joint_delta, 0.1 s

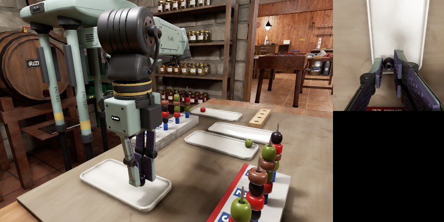R joints 8 104 93 66 76 93 107, 703 -417 70, 0 0 -100, 0 100 0, 16. Torso joints 607. Base. Camera 942 -661 291, -55 78 -29, 82 57 -3

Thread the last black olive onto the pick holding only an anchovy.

R446535468574472521472498 B500500500
